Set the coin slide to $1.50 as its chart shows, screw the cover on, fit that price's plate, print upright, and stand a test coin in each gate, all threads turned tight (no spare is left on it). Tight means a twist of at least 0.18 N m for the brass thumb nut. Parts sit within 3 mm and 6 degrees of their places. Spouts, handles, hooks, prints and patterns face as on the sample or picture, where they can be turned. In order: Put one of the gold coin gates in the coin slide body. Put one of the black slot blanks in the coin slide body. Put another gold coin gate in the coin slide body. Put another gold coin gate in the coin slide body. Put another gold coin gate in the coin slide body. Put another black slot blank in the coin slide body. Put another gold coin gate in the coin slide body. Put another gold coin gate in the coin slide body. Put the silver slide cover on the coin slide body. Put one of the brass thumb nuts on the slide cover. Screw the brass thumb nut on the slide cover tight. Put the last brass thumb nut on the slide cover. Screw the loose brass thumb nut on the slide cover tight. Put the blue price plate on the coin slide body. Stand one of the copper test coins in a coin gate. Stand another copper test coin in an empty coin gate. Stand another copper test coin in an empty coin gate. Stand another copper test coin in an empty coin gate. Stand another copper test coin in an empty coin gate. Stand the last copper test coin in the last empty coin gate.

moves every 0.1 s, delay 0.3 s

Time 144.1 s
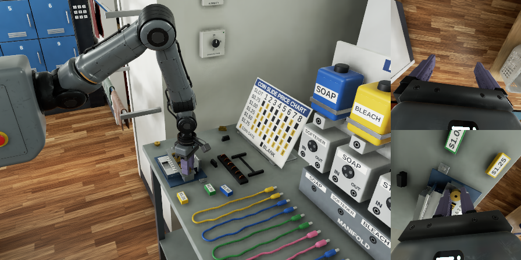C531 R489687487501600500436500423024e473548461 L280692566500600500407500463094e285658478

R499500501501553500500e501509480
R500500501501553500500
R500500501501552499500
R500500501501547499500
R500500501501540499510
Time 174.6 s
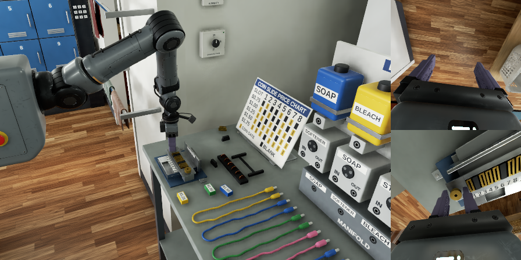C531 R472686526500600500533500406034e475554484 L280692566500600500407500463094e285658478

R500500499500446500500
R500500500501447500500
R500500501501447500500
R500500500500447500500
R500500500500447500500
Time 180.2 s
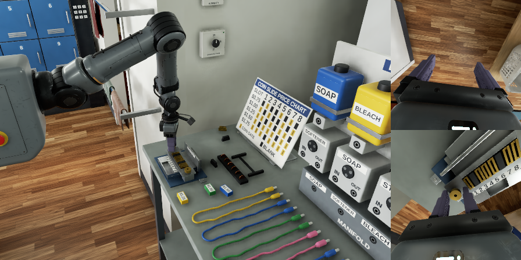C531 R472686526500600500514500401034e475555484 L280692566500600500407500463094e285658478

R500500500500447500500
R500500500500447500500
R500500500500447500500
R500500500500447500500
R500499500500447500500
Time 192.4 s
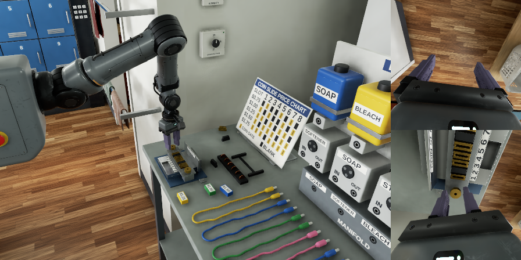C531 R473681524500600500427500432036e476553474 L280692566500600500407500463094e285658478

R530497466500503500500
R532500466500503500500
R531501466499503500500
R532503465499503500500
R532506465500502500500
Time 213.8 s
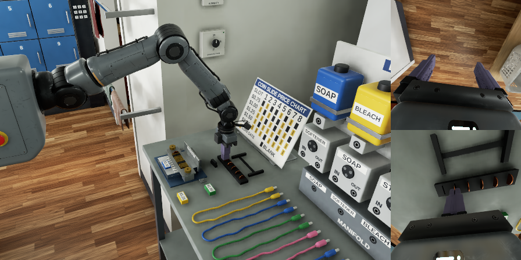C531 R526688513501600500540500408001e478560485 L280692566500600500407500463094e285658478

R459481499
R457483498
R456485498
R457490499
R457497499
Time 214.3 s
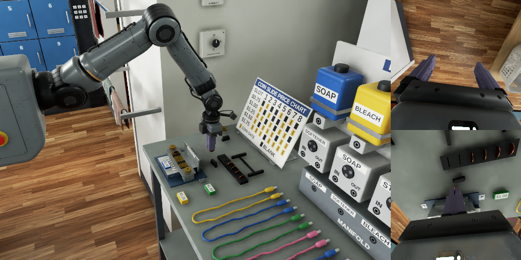C531 R507676512500600500540500408001e471545478 L280692566500600500407500463094e285658478

R458506498
R463513499
R473517500
R483516500
R492511500
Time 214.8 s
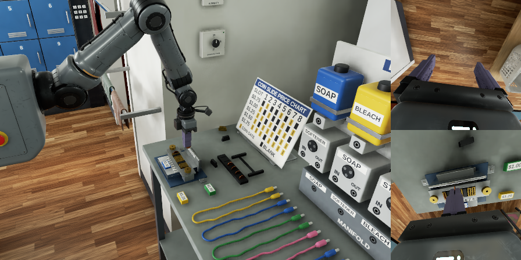C531 R484675511500600500540500408001e467540476 L280692566500600500407500463094e285658478

R498505500
R500502500
hold
hold
hold
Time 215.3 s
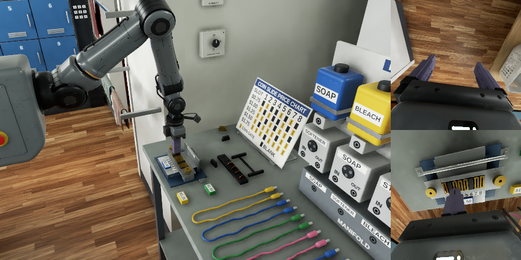C531 R477681511500600500540500408001e469543478 L280692566500600500407500463094e285658478

R501501500
R501503500500499500500
R500505500
R500506500
R500505500
R500505500
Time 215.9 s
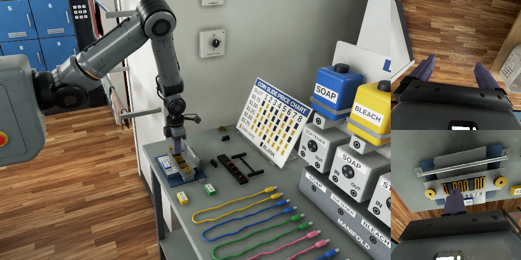C531 R477682511500600500541500409001e470544478 L280692566500600500407500463094e285658478

R499505500
R499505500
R500505500
R500504500
R500503500
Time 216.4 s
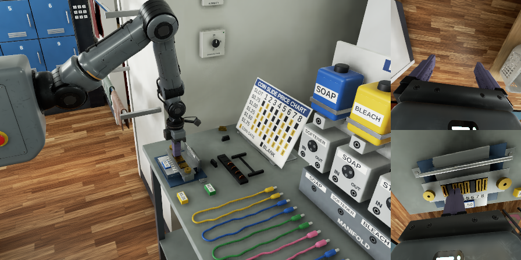C531 R477685511500600500541500409001e471547480 L280692566500600500407500463094e285658478

hold
hold
hold
R500500500501500500510
R500500500501500500509e501501496
R500500500500500500500e501501497
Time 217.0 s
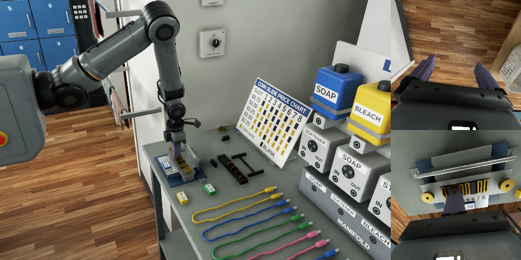C531 R477687511500600500541500409001e472548480 L280692566500600500407500463094e285658478

Re501501499
hold
hold
R500499500
R500497500
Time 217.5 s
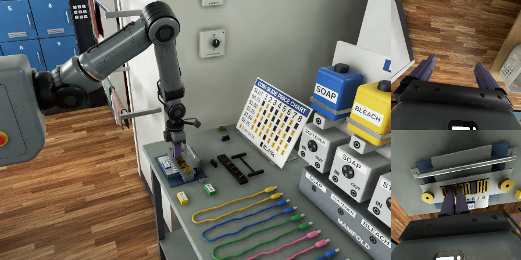C531 R477687511500600500541500409010e472548479 L280692566500600500407500463094e285658478

R500495500
R500494500
R501494500
R504493500
R512490499500500500507
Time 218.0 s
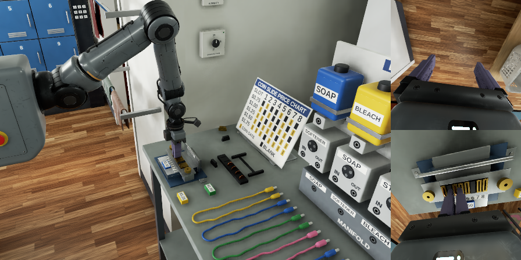C531 R477685511500600500541500409010e472546478 L280692566500600500407500463094e285658478

R524486497
R534486496
R541490496
R545496495
R546502495
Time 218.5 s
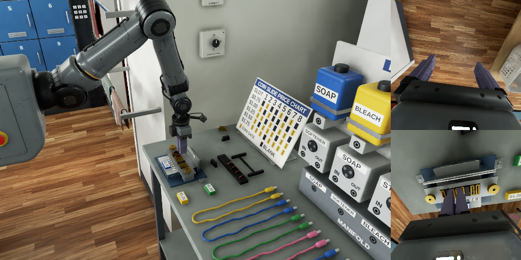C531 R487679510500600500541500409010e469543476 L280692566500600500407500463094e285658478

R546506495
R547508496
R546509495
R544510495
R537511496
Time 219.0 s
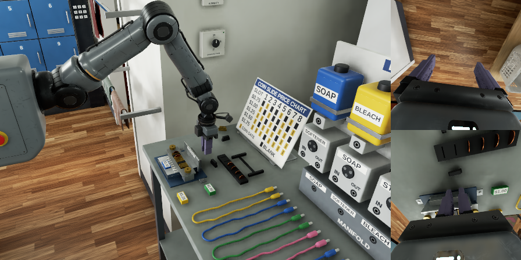C531 R516680507499600500541500409017e473550479 L280692566500600500407500463094e285658478

R526512497
R515510499
R506506499
R502503500
hold
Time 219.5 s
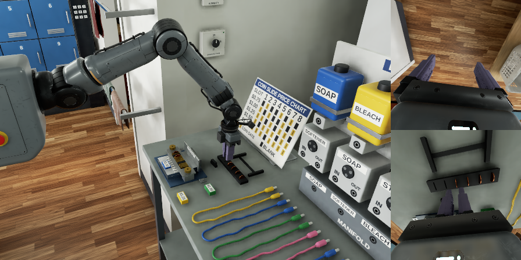C531 R530686506499600500541500409017e479561482 L280692566500600500407500463094e285658478

hold
hold
R500502500
R500505500500501500500
R499509500
R499512500
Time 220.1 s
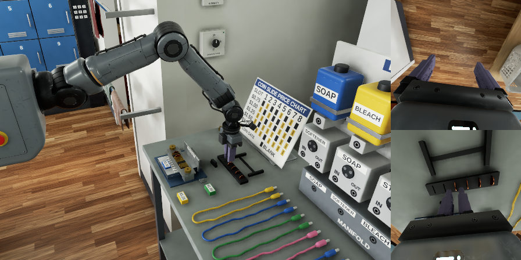C531 R531687506500600500541500409017e479562483 L280692566500600500407500463094e285658478

R500511500
R501508500500500499495
R500505499
R500503500500500500495
R500501500500500500497
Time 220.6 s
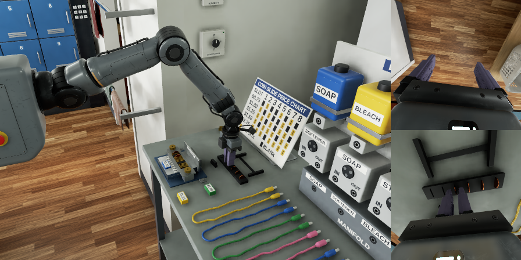C531 R531692506500600500540500408017e480566484 L280692566500600500407500463094e285658478

hold
R500499500500500500497
hold
hold
hold
hold
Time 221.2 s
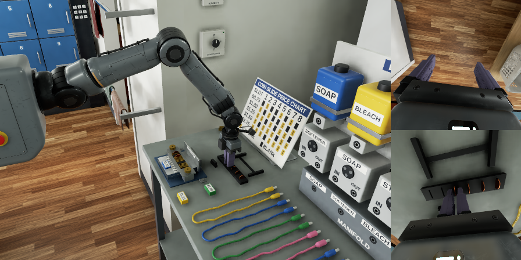C531 R531693506500600500540500408012e480566484 L280692566500600500407500463094e285658478

R500500500500500500497
hold
hold
hold
hold
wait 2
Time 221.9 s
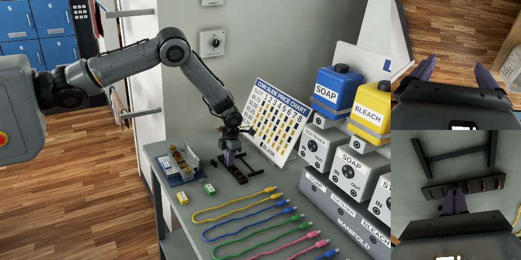C531 R531693506500600500540500408002e480566484 L280692566500600500407500463094e285658478

R500500500500500500497
hold
hold
R500497500
R499493500
R496486500
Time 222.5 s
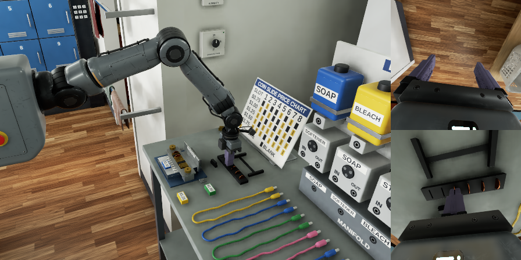C531 R531693506500600500540500408001e480566484 L280692566500600500407500463094e285658478

R489481500
R477479501
R467480502
R461481502
R458482502
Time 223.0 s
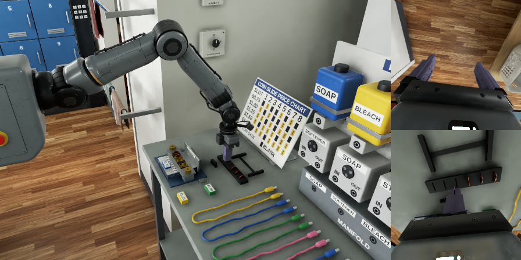C531 R525684506501600500540500408001e477557481 L280692566500600500407500463094e285658478

R457484502
R457486502499500501500e487480488
R456490502e489484490
R456496502
R458505501
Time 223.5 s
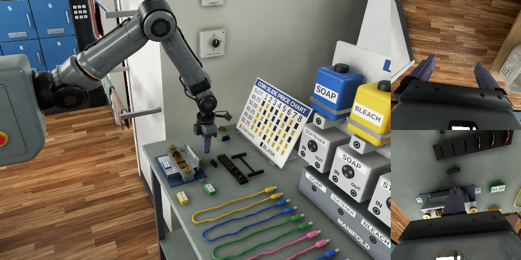C531 R500674507501600500540500408001e469543475 L280692566500600500407500463094e285658478

R461512501
R471515502
R482514501
R492509500
R498505500
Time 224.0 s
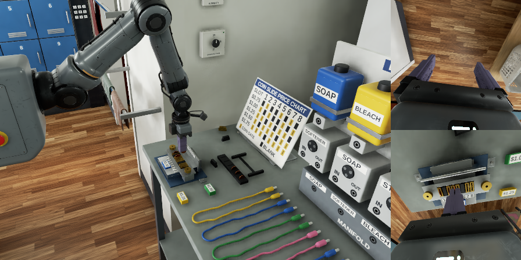C531 R481678507500600500540499408001e468541475 L280692566500600500407500463094e285658478

hold
hold
R500500500
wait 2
R500502500
R500505500501499500500
R500506500
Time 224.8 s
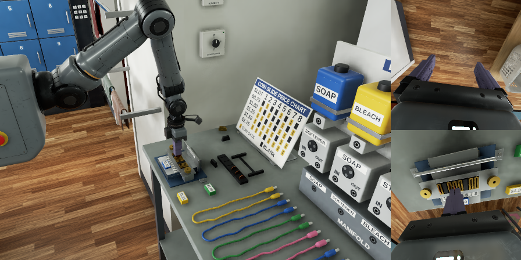C531 R479681507500600500540500408001e469543476 L280692566500600500407500463094e285658478

R500505500500500500500
R500505501
R500505500
R500505500
R500505500
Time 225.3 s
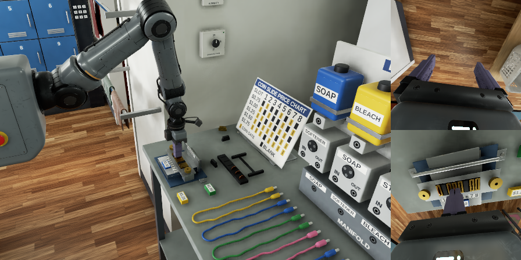C531 R479684508500600500541500409001e471545477 L280692566500600500407500463094e285658478

R500504500
R500503500
R500502500
hold
hold
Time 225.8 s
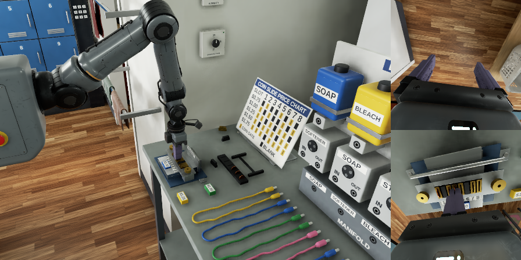C531 R479686508500600500541500409001e472547478 L280692566500600500407500463094e285658478

R500500500500500500510
R500500499500500500507
hold
hold
hold
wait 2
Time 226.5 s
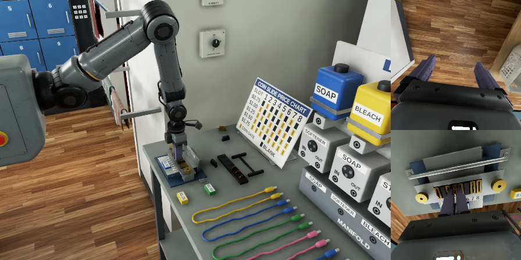C531 R479686507500600500541500409011e472547478 L280692566500600500407500463094e285658478

R501498500
R501496500
R500495500
R500494500
R502493500
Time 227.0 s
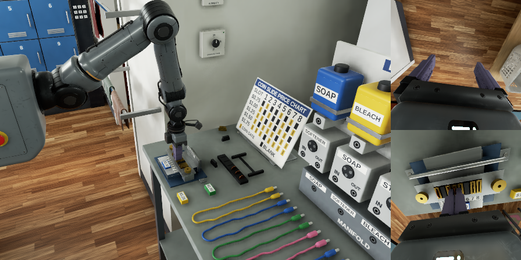C531 R479685507500600500541500409006e471546478 L280692566500600500407500463094e285658478

R507492499500500500511
R519488497
R531485495
R540488493
R545494492
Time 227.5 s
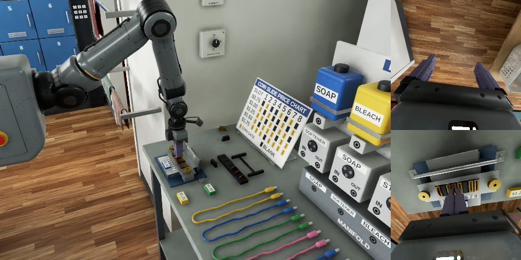C531 R481682507500600500541500409006e469543476 L280692566500600500407500463094e285658478

R547500492
R547504492
R547507492
R547509492
R546510492
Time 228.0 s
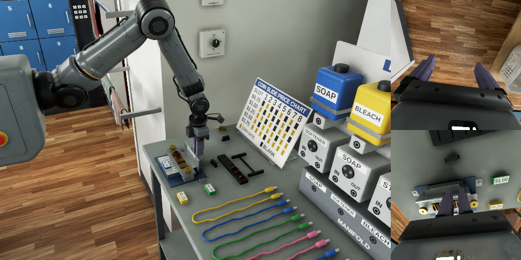C531 R505678503500600500541500409017e471546476 L280692566500600500407500463094e285658478

R543510493
R534511495
R522512497
R511509498
R503505499
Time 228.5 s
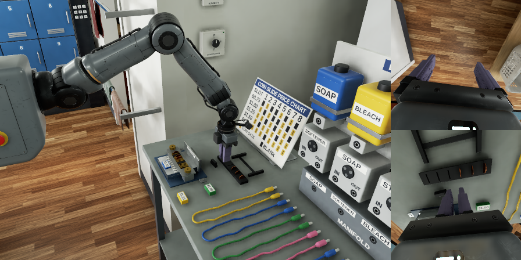C531 R531684499499600500541500409017e478559480 L280692566500600500407500463094e285658478

hold
R500500500
hold
hold
R500502500
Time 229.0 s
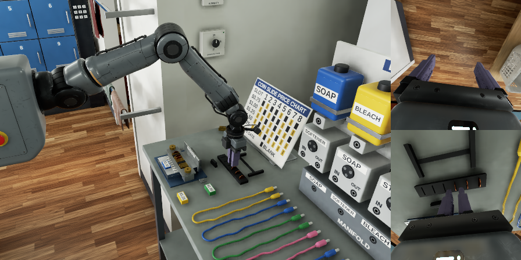C531 R534686498500600500541500409017e479562480 L280692566500600500407500463094e285658478

R500505500
R500509500
R500512500
R499511500499501500500
R500508500
R501505501
hold
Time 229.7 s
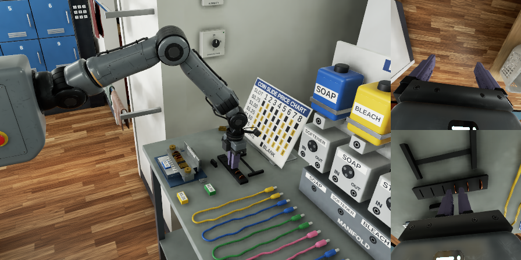C531 R534691498500600500541500409017e480565481 L280692566500600500407500463094e285658478

R500500500
R500500500500500500495
hold
R500500500500500500495
hold
R500500500500500500497
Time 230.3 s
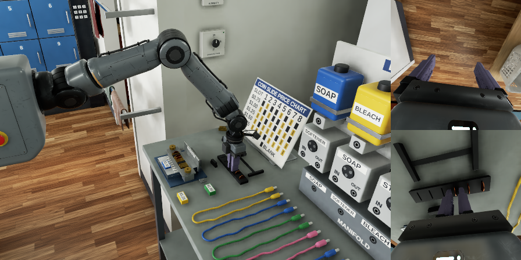C531 R534693499500600499540499408017e481567482 L280692566500600500407500463094e285658478

hold
R500500500500500500497
hold
hold
R500500500500500500497
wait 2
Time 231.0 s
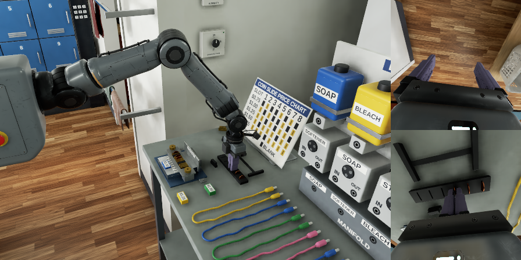C531 R534693498500600499540499408007e481567482 L280692566500600500407500463094e285658478

hold
R500500500500500500497
hold
hold
R500497500
R499493500
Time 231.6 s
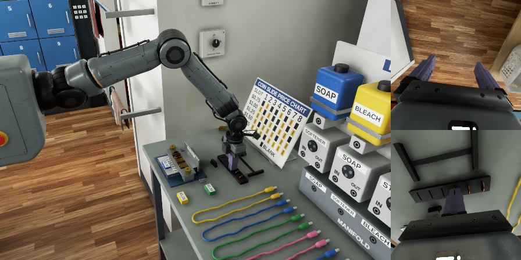C531 R534693498500600499540499408001e481567482 L280692566500600500407500463094e285658478

R495486501
R488480501
R476478502
R466480504501499500500
R460482505
R457483505e485472488
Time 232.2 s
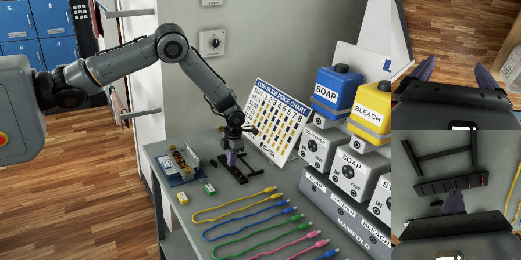C531 R530685499500600499540499408001e477557480 L280692566500600500407500463094e285658478

R456484505
R456485505
R455490505
R455496505
R457505505
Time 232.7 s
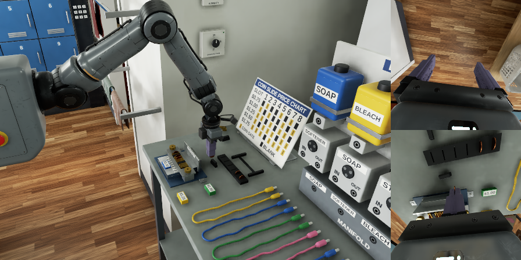C531 R505675502501600500541500409001e469542474 L280692566500600500407500463094e285658478

R461511505
R470515504
R481515502
R491510501
R497505501
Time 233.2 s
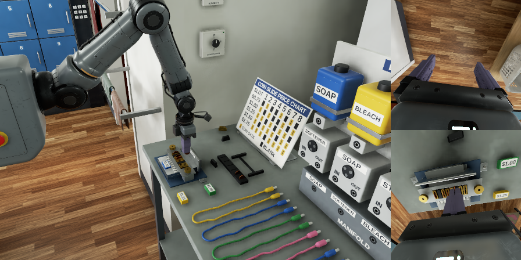C531 R484677504501600500541500409001e467540474 L280692566500600500407500463094e285658478

R500502500
hold
hold
hold
R500501500
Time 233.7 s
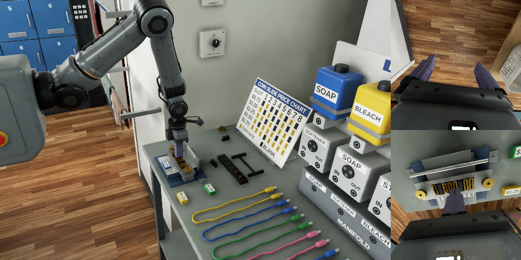C531 R480681504500600500541500409001e469542475 L280692566500600500407500463094e285658478

R500503500
R500505501
R500506501
R500505500
R500505499
R500505499
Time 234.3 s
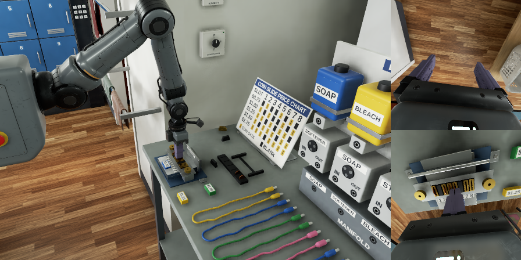C531 R480683504500600500541500409001e470543476 L280692566500600500407500463094e285658478

R500505499
R501504500
R501504500
R500503500
hold
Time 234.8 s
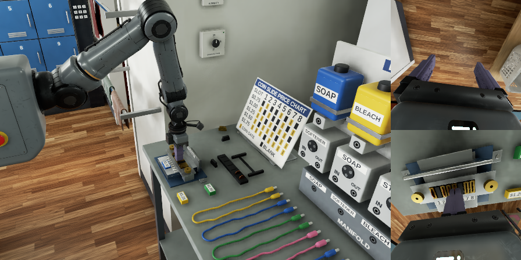C531 R480686504500600500541500409001e471545477 L280692566500600500407500463094e285658478

hold
R500500500500500500510
R500500500500500500507
hold
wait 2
R500498500
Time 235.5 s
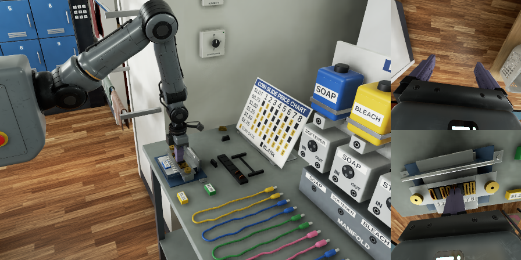C531 R480686504500600500541500409008e471546477 L280692566500600500407500463094e285658478

R500496499
R500495499
R500494500
R503493500
R508492498500500500511
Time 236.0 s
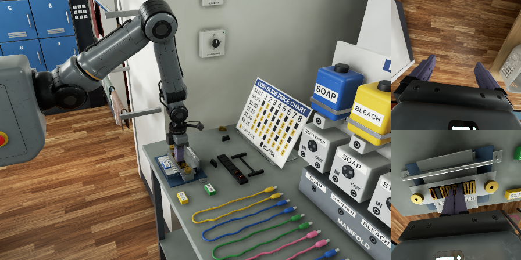C531 R480685504500600500541500409006e471545477 L280692566500600500407500463094e285658478

R520488495
R532485493
R541488491
R546494489
R548500489
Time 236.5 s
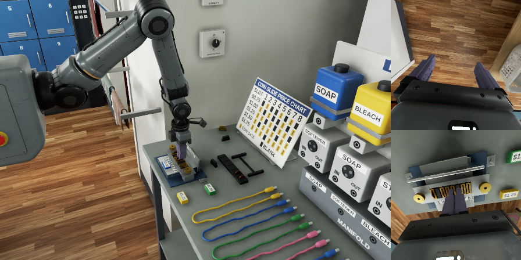C531 R487680503500600500541500409006e468541474 L280692566500600500407500463094e285658478

R547504489
R547507489500500500500
R548508489
R547509489500500500500
R544510490
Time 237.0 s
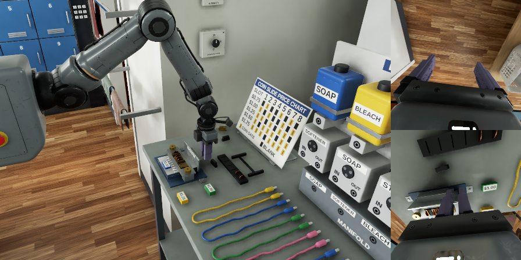C531 R512679497500600500541500409017e473548475 L280692566500600500407500463094e285658478

R534512492
R524512495
R512509497
R504505499
hold
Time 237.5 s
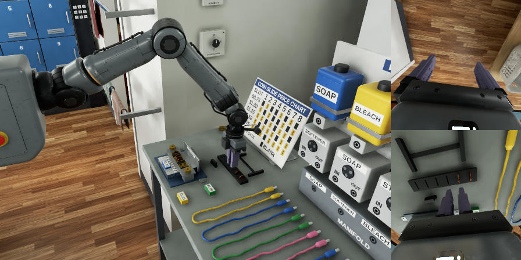C531 R535685492499600500541500409017e479561478 L280692566500600500407500463094e285658478

hold
hold
R500502500
R500505500
R500509500
R500512500
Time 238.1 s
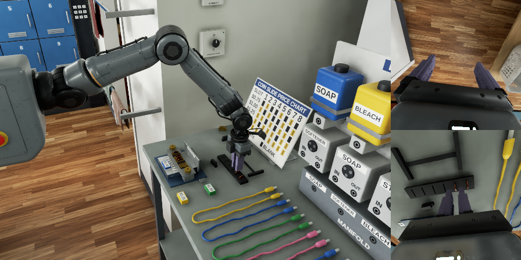C531 R537687491500600500541500409017e480563478 L280692566500600500407500463094e285658478

R499511500
R500508500500500499500
R501505500
hold
hold
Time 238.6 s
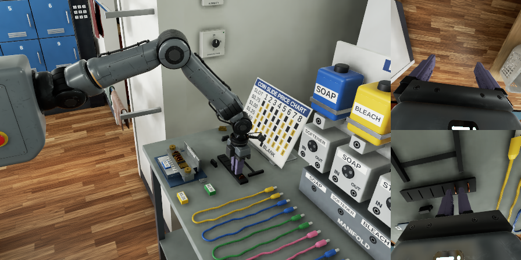C531 R537692491500600500541500409017e481567479 L280692566500600500407500463094e285658478

R499500500500500500495
hold
R500500500500500500495
R501500500500500500495
R500500500500500500497
